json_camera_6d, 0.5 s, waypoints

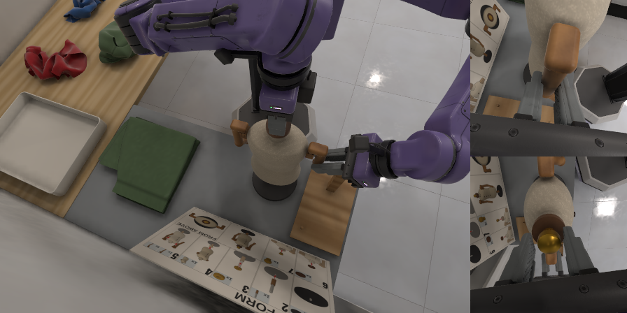R 81 -70 472, 12 38 92, 25 -91 34, 39. L 190 14 579, -61 6 79, 34 -88 33, 20. Base. Camera 1559, -12 -38 -92
{"right": {"position": [0.081, -0.070, 0.472], "rotation": [-0.962, -0.185, 0.199, 0.245, -0.907, 0.341], "gripper": 0.039}, "left": {"position": [0.190, 0.014, 0.579], "rotation": [-0.719, -0.468, -0.514, 0.340, -0.882, 0.328], "gripper": 0.020}, "base": [0.000, 0.000, 0.000]}

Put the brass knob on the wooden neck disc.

{"right": {"position": [0.080, -0.071, 0.474], "rotation": [-0.933, 0.358, -0.027, -0.339, -0.854, 0.394], "gripper": 0.039}, "left": {"position": [0.190, 0.014, 0.579], "rotation": [-0.720, -0.465, -0.515, 0.340, -0.883, 0.323], "gripper": 0.000}, "base": [0.000, 0.000, 0.000]}
